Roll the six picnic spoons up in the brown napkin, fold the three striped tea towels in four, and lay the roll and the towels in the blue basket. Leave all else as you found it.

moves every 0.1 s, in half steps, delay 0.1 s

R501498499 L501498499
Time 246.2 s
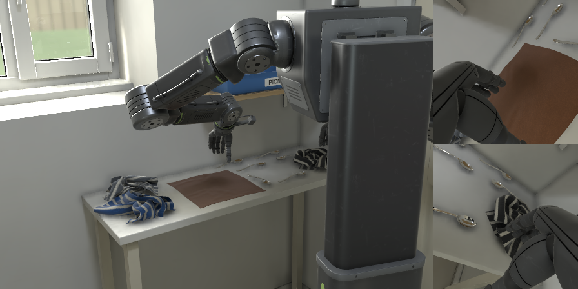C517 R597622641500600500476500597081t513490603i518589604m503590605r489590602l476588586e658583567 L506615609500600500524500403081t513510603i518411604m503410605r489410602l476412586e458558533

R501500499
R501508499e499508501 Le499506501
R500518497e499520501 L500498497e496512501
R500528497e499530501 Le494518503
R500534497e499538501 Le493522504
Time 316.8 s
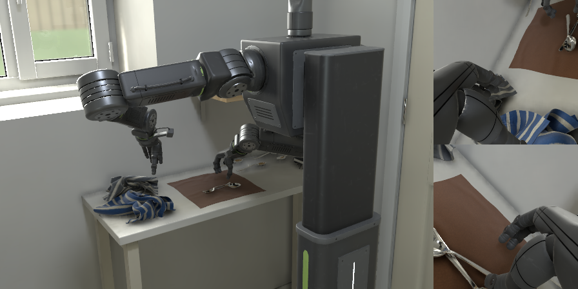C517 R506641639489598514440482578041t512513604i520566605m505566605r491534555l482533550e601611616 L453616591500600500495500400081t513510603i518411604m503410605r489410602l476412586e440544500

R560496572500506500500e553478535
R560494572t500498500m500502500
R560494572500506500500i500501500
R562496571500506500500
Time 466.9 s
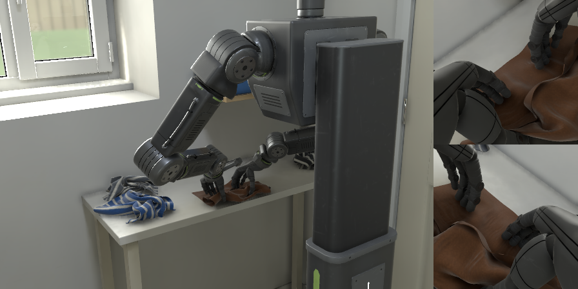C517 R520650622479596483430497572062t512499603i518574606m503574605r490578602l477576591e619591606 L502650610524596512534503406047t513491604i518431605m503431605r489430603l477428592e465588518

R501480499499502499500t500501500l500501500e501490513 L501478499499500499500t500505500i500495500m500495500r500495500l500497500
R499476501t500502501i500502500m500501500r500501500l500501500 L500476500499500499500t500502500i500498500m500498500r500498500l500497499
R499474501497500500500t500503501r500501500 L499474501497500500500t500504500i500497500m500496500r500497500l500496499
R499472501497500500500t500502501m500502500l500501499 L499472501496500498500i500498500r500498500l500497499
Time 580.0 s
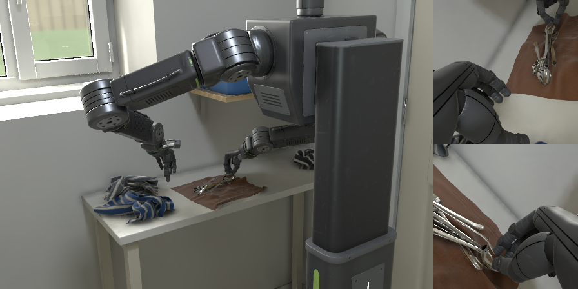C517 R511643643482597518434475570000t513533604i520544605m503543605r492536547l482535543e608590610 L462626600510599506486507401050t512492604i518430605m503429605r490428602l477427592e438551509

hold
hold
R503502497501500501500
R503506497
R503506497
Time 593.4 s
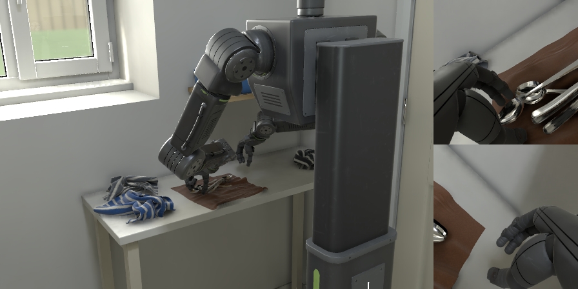C517 R525639660496600506447493584026t513520604i520558605m505558605r492534555l482533550e612583619 L482650624490599513580516442038t513486605i520435605m505436605r492466555l482467550e478592536

hold
Lt500497500i500503500m500503500
L499502499500500497500i500501500m500502500
L499502499499500496500t501491499i500504500m500504499r500500499l500500499
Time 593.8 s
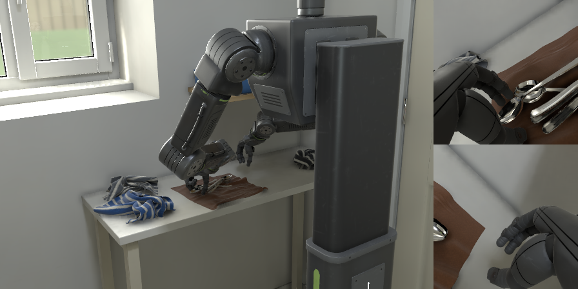C517 R525639659496600506447493584026t513520604i520558605m505558605r492534555l482533550e612583619 L482650624490599513580516442036t513485605i520436605m505436605r492466555l482467550e478592536

L499502499t500496500i500504500m500504500r500500501l501500500
L499502499497500497500t500496500i500505500m500505500
L499500499497500497500t499495500i500507500m500506500l500500501
L499502499496500496500t500491500i500510500m500505500
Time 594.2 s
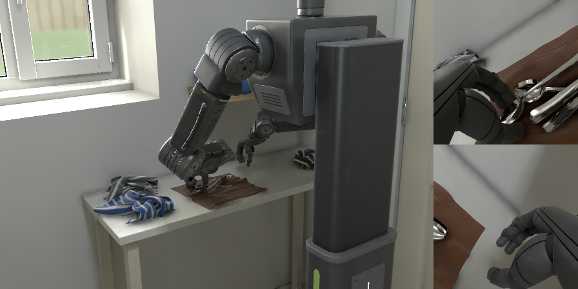C517 R525639660496600506447493584026t513520604i520558605m505558605r492534555l482533550e612583619 L482650624493599512580513442026t513479604i520441605m505441605r492466556l482467550e478591536

Lt500497500i500505500m500505500
L500502500497500497500t500497500i500506500m500505500
L500500500497500497500t500497500i500506500m500505500
Lm500505500
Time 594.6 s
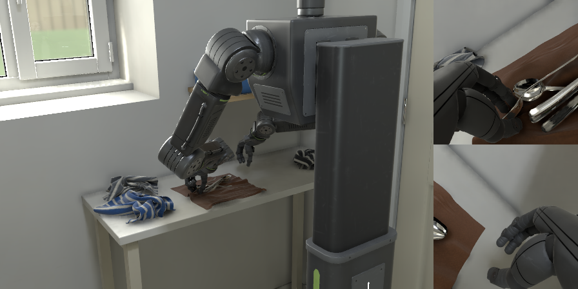C517 R525639659496600506447493584026t513520604i520558605m505558605r492534555l482533550e612583619 L482651624495599510580510441013t513474604i520448606m505447605r492466556l482467550e477591536

Lt500496500i500507499m500505500
L500500497t500501500i500507499m501500500
Lt500498499i499503499m500501499
Lt500491497i498504498m500504498r500500498l500500499
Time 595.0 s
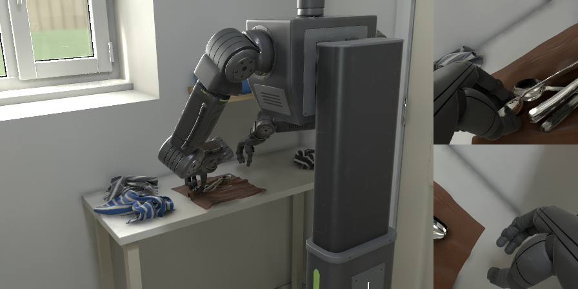C517 R525639660496600506447493584026t513520604i520558605m505558605r492534555l482533550e612583619 L482651624496599509580509441005t513472605i521455606m505453605r492466556l482467550e477591536

Ll501500498
Lr500500497
Lt501492498i500503499l501500498
Lt501491498i499504499m499504499r499500498l500500498
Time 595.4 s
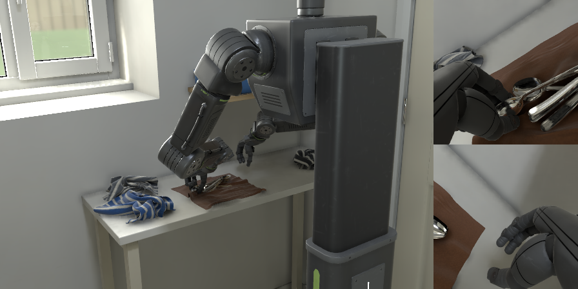C517 R525639660496600506447493584026t513520604i520558605m505558605r492534555l482533550e612583619 L482651624496599509580509441002t512469604i519457605m506454604r492466554l482467549e477591536

Lt501490497r499500498l500500498
Lt501489496i499505498m499505498r500500498l500500498
L501494499501500501500t502487495i499506497m500506497r500500498
L501488499504500504500t502486495i499507497r500500498l500499498
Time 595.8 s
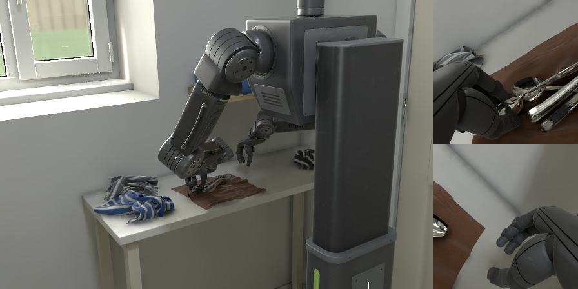C517 R525639659496600506447493584026t513520604i520558605m505558605r492534555l482533550e612583619 L482651624496599509580509441001t512469604i519457605m505454605r491466551l482467546e477591536

L501482499507500507500r500500498
L501480499508502509500r500499498l500499498
L504482502512506513500t502485495r500499498
L506484503518512519500m499507497l500499499
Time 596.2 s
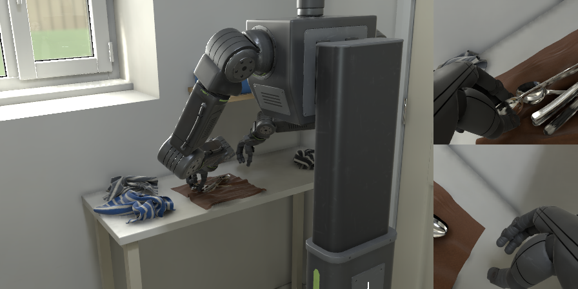C517 R525639660496600506447493584026t513520604i520558605m505558605r492534555l482533550e612583619 L482648625492599512580513441001t513469604i520457605m506454605r492466549l482466544e477591535

L505486506521514525500t502485494r500499499l500499499
L505486506521516525500i498507497e493500493
Lt502484493m499507496
L503494500507506507500
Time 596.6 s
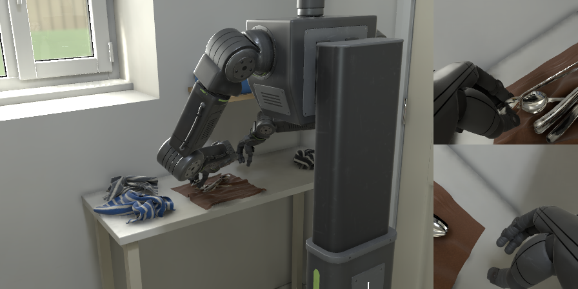C517 R525639659496600506447493584026t513520604i520558605m505558605r492534555l482533550e612583619 L482646626481595523573530438000t513469604i520457605m505454605r492465548l482465543e477592534

Li498508497
Lt502483494
hold
L500500500501502501500t502483493
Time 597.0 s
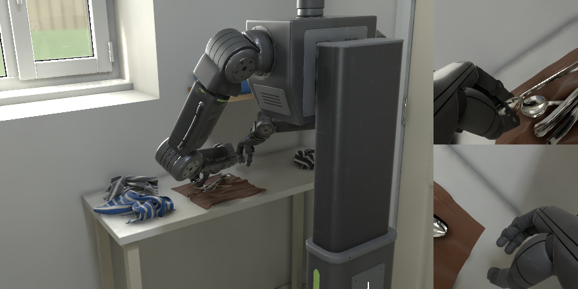C517 R525639660496600506447493584026t513520604i520558605m505558605r492534555l482533550e612583619 L482645626479594527570534437001t513469604i520457605m505455604r492464547l482465543e476592533

L501500504501512501500
L504498510501522501500
L505500514500530500500
L507502516500532500500
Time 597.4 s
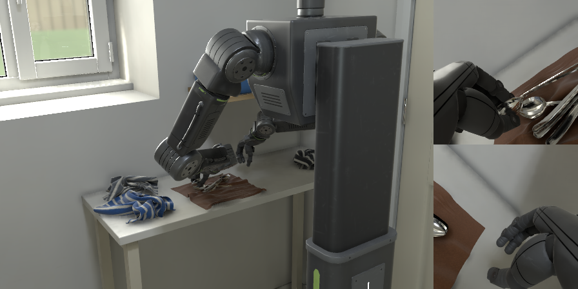C517 R525639660496600506447493584026t513520604i520558605m505558605r492534555l482533550e612583619 L483645627480594528566534433001t513469604i520457605m505455604r492464547l482465543e475591533

L505508514500530500500
L504510510500526500500
L503508506500518500500
hold
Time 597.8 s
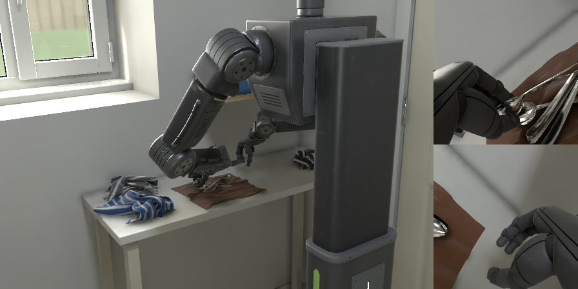C517 R525639660496600506447493584026t513520604i520558605m505558605r492534555l482533550e612583619 L484647630485594531553534422001t513469604i520457605m505455604r492464547l482465543e472589533

hold
hold
L500500500
Lt501487495i498506497m500505498
Lt500495498i499502499m500502499
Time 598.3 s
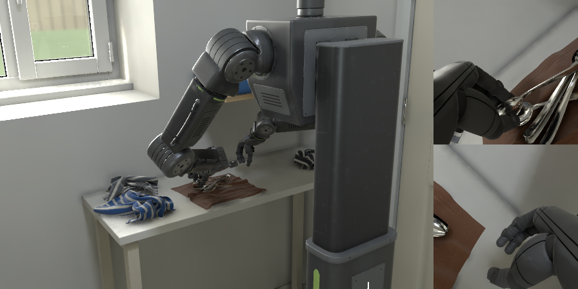C517 R525639659496600506447493584026t513520604i520558605m505558605r492534555l482533550e612583619 L484647631486594532550534420001t513469604i520457605m505455604r492464547l482465543e471589533

L501500499t500501500i500499500m500499500
Lt500501500i500498500m500498500
Lt500502500i500498500m500498500
Lt500502500i500497500m500497500
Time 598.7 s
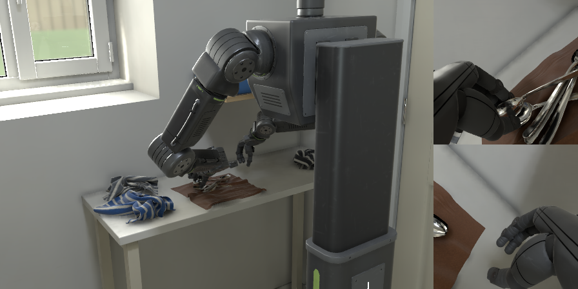C517 R525639660496600506447493584026t513520604i520558605m505558605r492534555l482533550e612583619 L484648631486594532550534420004t512471604i520456605m505453605r492464547l482465543e471589533

Lt500505500i501493500m500494500r500500501l500500501
Lt500510500i500486500m500489500r500501504
Lr500501503l500502504
Lt500505500r500501506l500501503
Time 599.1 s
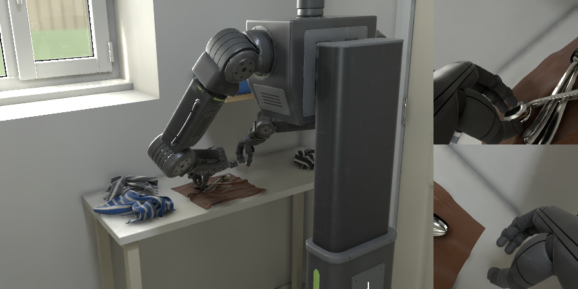C517 R525639660496600506447493584026t513520604i520558605m505558605r492534555l482533550e612583619 L484648631486594532550534420020t512478604i521446605m505445605r492465550l481465544e471589533

Lr500501504l501501504
Lm500499500r500501504l501501503
Lr500500502
hold
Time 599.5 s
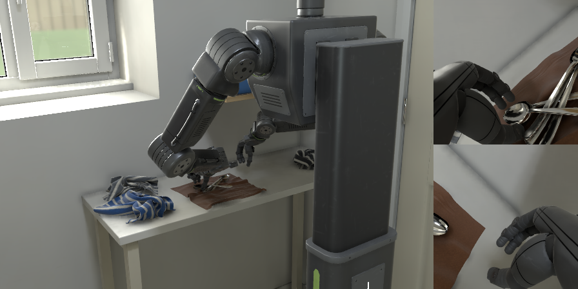C517 R525639660496600506447493584026t513520604i520558605m505558605r492534555l482533550e612583619 L484648631486594532550534420028t512481604i520441605m505441605r492466555l482467549e471589533

Ll500500501
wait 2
L501494499496500496500t500504500i500495500m500495500
L506490500490500493500i500496500m500496500
L507486502486500491500t500508500i500492500m500491500
L508484500483500491500t500503500i500497500m500497500
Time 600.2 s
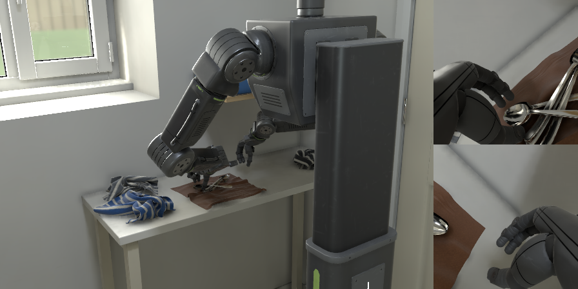C517 R525639659496600506447493584026t513520604i520558605m505558605r492534555l482533550e612583619 L484647631488595530550532420033t512483604i520438605m505437605r492466556l482467550e471588534

L508484500482500490500t500507500i500493500m500494500e488482519
L508484500485500490500t500507500i500493500m500494500e488482519
L507490499489500491500
hold
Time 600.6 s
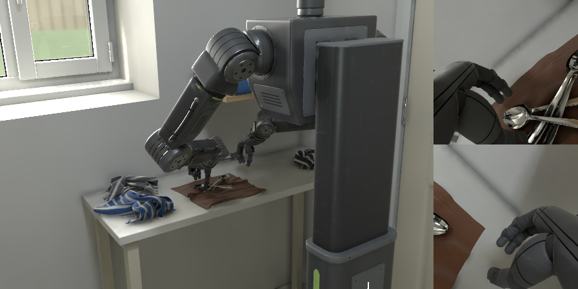C517 R525639660496600506447493584026t513520604i520558605m505558605r492534555l482533550e612583619 L486645631494598520552521417048t512491604i520430605m505431605r492466556l482467550e469586536

L502498496
hold
L500498497
Lt501502500i500498500m500498500
L503500500494496500500t501505500i500495500m500495500
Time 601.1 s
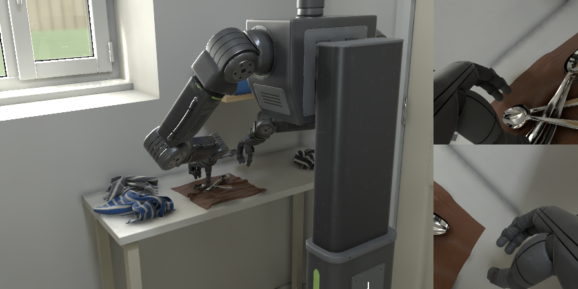C517 R525639659496600506447493584026t513520604i520558605m505558605r492534555l482533550e612583619 L486644631496598518552517417054t512494604i520427605m505427605r492466556l482467550e468585537

L506502500487490498500t500502500i500499500m500498500
L508502500483486497500t500506500i500495500m500494500
L510502502482484495500t500502500i500499500m500498500
L508502500482484495500t500507500i500493500m500493500
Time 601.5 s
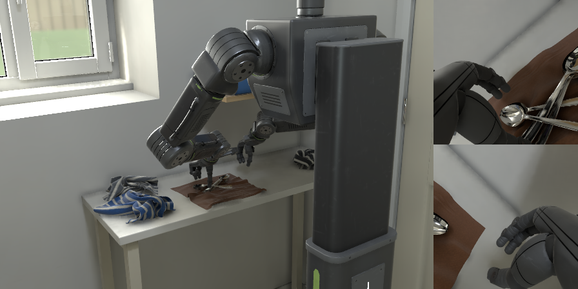C517 R525639660496600506447493584026t513520604i520558605m505558605r492534555l482533550e612583619 L487645631496599511557511419064t513499604i520423605m505422605r492466556l482467550e470585539

L508502500485484495500t500509500i499493501m500491501
L506500500489490497500
L504500499i500496500m500496500
hold
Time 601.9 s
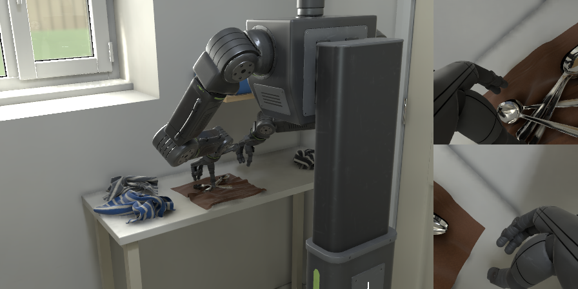C517 R525639660496600506447493584026t513520604i520558605m505558605r492534555l482533550e612583619 L488645631498600502564502423081t513508604i520415606m505413606r492466556l482467550e473585544

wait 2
L499500499
L499506499
L500510500500498500500
L501512499499498499500
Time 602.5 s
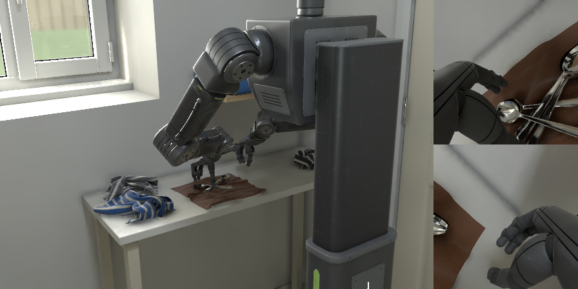C517 R525639660496600506447493584026t513520604i520558605m505558605r492534555l482533550e612583619 L488646631499600501564502423081t513509604i520413605m505413605r492466556l482467550e474585544

L501512499
L500512497
L500514497499500499500
L501514499
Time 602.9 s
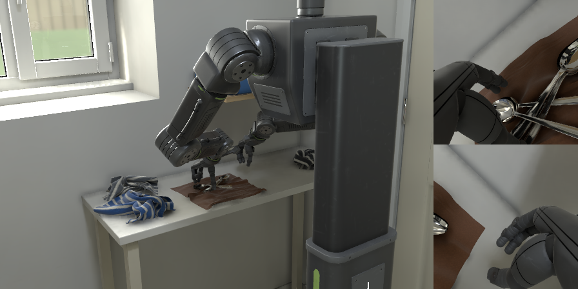C517 R525639660496600506447493584026t513520604i520558605m505558605r492534555l482533550e612583619 L489648631499600501565501424081t513509604i520413605m505413605r492466556l482467550e475586545

L501510499
L500506500
hold
hold
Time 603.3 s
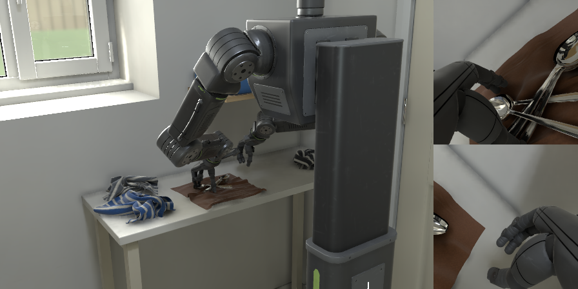C517 R525639660496600506447493584026t513520604i520558605m505558605r492534555l482533550e612583619 L489650631500600500565500424081t513509604i520413605m505413605r492466556l482467550e476586545

L500498497
hold
Lt500498501i500502500m500502500
hold
L502498496t500496501i500503500m500504500
Lt500494501m500502500r500500499
Lt501500500r499500500
